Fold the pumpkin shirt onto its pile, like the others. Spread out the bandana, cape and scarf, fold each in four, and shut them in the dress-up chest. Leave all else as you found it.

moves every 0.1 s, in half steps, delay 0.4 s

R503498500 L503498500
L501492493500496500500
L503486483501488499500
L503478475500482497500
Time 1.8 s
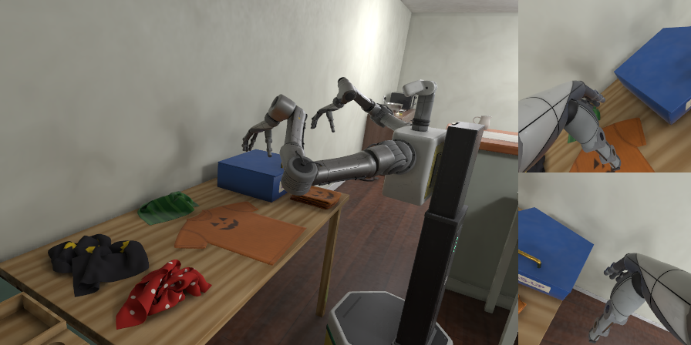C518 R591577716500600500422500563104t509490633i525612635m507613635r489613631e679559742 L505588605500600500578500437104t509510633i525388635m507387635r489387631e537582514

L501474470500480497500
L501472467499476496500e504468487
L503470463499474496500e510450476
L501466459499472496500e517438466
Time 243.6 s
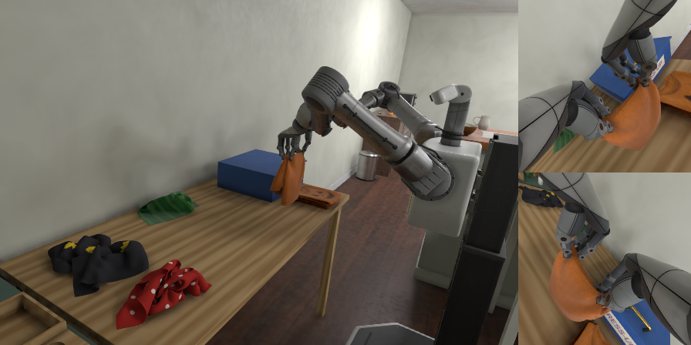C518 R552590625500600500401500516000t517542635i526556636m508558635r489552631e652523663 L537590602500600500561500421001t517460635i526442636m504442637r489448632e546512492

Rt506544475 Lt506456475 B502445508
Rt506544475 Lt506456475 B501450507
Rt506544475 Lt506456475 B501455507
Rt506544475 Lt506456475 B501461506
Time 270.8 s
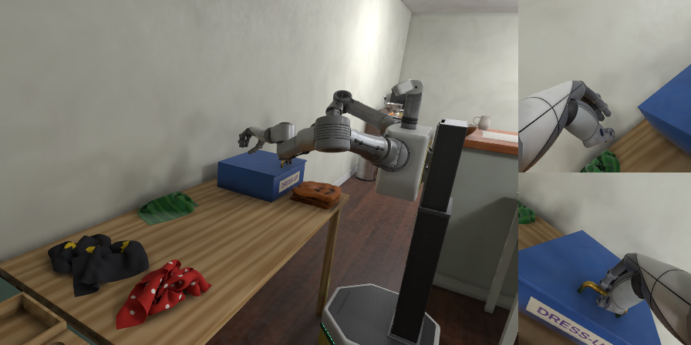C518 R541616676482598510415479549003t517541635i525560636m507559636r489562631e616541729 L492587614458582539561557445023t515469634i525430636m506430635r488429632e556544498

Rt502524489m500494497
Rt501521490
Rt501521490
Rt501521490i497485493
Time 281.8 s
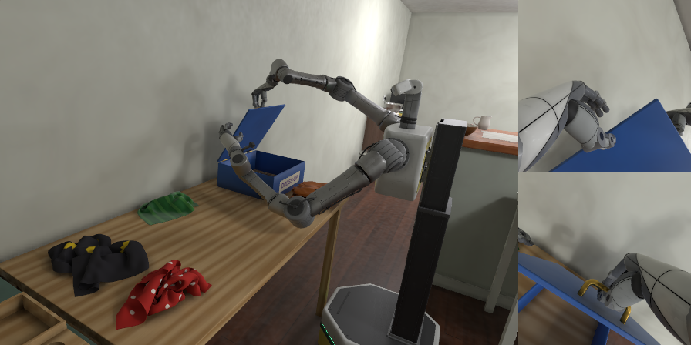C518 R503557697508600495414510550000t518548632i522559636m505553633r488559631e608522706 L475576653522482596586550490044t514479634i525419636m506419636r488418632e547631551

Rt502521490
Rt502521490 L506494497
Rt502521490 L507492496
Rt502521490
Rt502521490
Rt502521490 L506496500
Rt502521490
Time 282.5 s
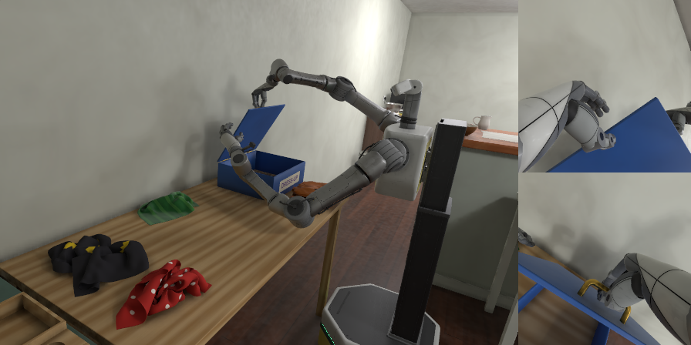C518 R503557697508600495414510550000t518549632i522559636m505553633r488559631e608522706 L475576653522482596586550490044t514479634i525419636m506419636r488418632e548632552

Rt502521490 L507496501
Rt502521490 L509496506
Rt502521490 L510496510
Rt502521490 L511496511
Rt502521490 L513496510
Rt502521490 L511494508
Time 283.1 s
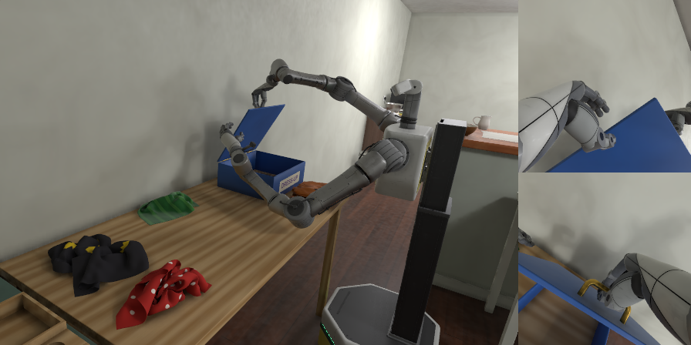C518 R503557697508600495414510550000t518549632i522559636m505553633r488559631e608522706 L476576653522482596586550490044t514479634i525419636m506419636r488418632e548632551

Rt502521490 L511496508
Rt502521490 L510496510
Rt502521490 L510496510
Rt502521490 L510496510
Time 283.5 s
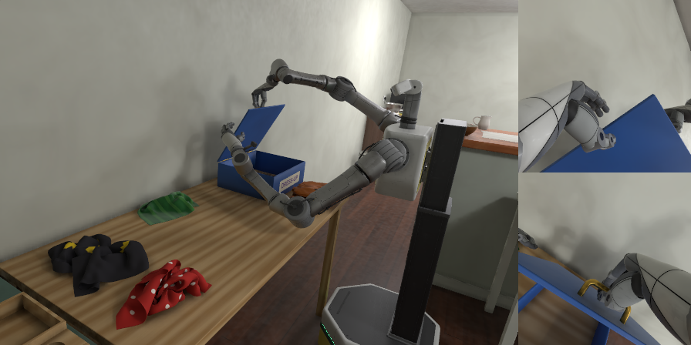C518 R503557697508600495414510550000t518549632i522559636m505553633r488559631e608522706 L477576655522482596586550490044t514479634i525419636m506419636r488418632e548632553

Rt502521490 L511496508
Rt502521490 L511496508501500499500
Rt502521490 L513496510
Rt502521490 L511496511
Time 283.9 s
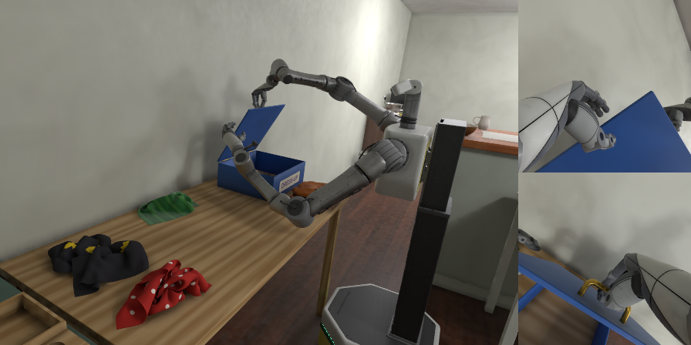C518 R503557697508600495414510550000t518549632i522559636m505553633r488559631e608522706 L478576658522482596586550490044t514479634i525419636m506419636r488418632e548633554

Rt502521490 L510496510
Rt502521490m500494497 L511496508
Rt502521490 L511496508
Rt502521490i500481492 L511496508
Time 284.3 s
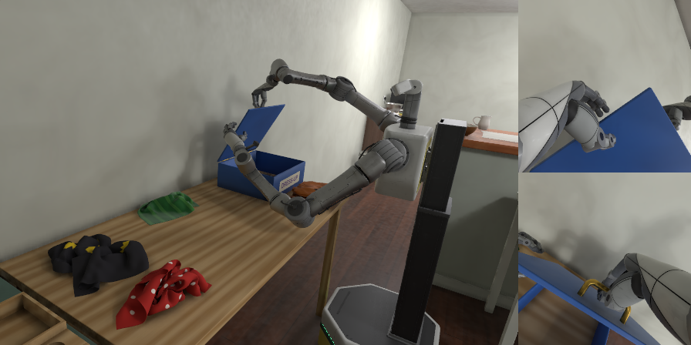C518 R503557697508600495414510550000t518549632i522559636m505553633r488559631e608522706 L479576660522481596586550490044t514479634i525419636m506419636r488418632e549634556

Rt502521490 L510494510
Rt502521490i498483493
Rt503521490i495491497 L507496501
Rt503521490
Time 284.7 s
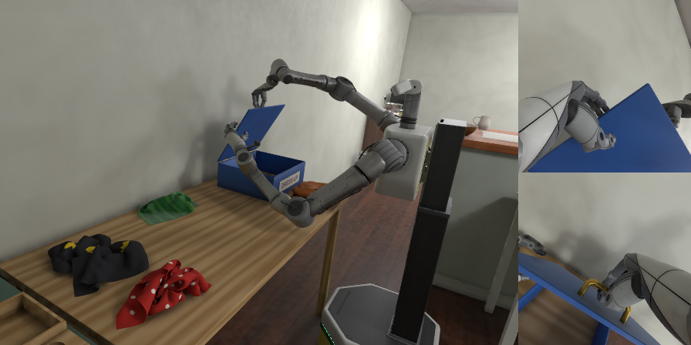C518 R503557697508600495414510550000t518549632i522559636m505553634r488559631e608522706 L480576662522481596586550490044t514479634i525419636m506419636r488418632e549634557

Rt503521490i495487495
Rt503520490i495484493 Lt500498500i500502500m500502500r500502500
Rt503520490i496483493 Lt501494500i500505500m500505500r500505500
Rt502520490i497483493 Li500506500m500505500r500506500
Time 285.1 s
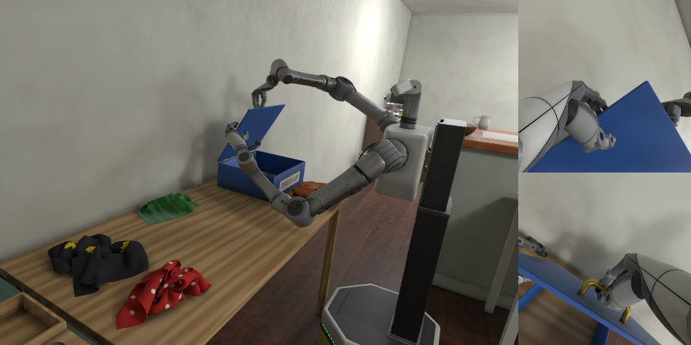C518 R503557698508600495414510550000t518549632i527559636m505553634r488559631e608522706 L481576663522481596586550490044t514479634i525419636m506419636r488418632e549634558

Rt502520490 Lt501495500i500506500m500505500r500506500
Rt502520490i495485494 Lt501496500i500506500m500505500r500506500
Rt502520490i495486495 Lt501496500i500506500m500505500r500506500
Rt502520490i495485494 Lt501496500i500506500m500506500r500506500
Rt502520490i496483493 Lt501496500i500506500m500506500r500506500
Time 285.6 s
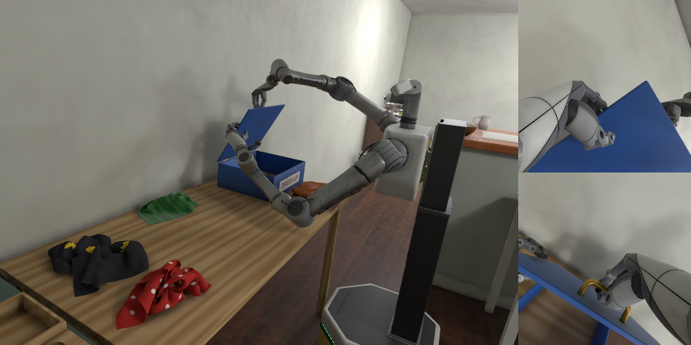C518 R503557698508600495414510550000t518549632i527559636m505553634r488559631e608522706 L481576663522481596586550490033t515474634i525424636m506424636r488424632e549634558

Rt502520490 Lt501496500i500501500m500506500r500501500
Rt502520490 Lt501496500m500501499r500500499
Rt502520490 Lt501496500i500500499m500500499
Rt502520490i495484494 Lt501496500
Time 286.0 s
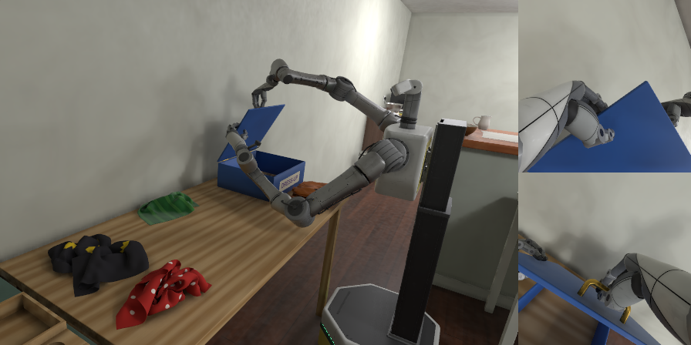C518 R503557697508600495414510550000t519549632i526559636m505553634r488559631e608522706 L481576663522481596586550490022t515469634i525431636m506431636r488430632e549634558

Rt502520491 Lt501496500
Rt502520490i496483493m501493496 Lt501496500
Rt502520491i496481493 Lt501496500
Rt502520491i496482493 Lt501496500
Rt502520490i495483493 Lt501496500
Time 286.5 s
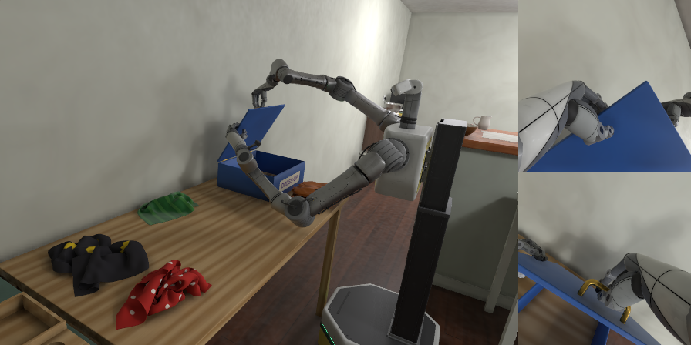C518 R503557698508600495414510550000t519549632i526559636m505553634r488559631e608522706 L481576663522481596586550490016t516464634i525431636m506431635r488430631e549634558

Rt502521490i496482492
Rt502521490i495483493 Lt500497500
Rt502521490m499492495 Lt500500499i500502500
Rt502520490 Lt500495498i499504499m500502499
